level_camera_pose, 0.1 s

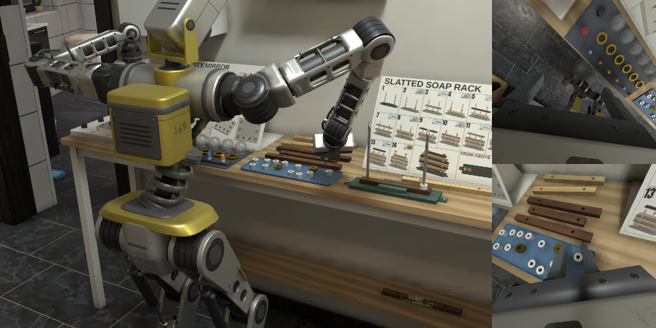R 229 605 1604, 0 67 74, 100 0 0, 27. L -379 455 1815, 0 100 0, 100 0 -2, 110. Base. Camera 670, -1 36 93, 100 4 0
R557651651500567574600500500027 L405614704500600500600500498110 B500500500

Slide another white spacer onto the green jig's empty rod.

R558652651500567574600499500027
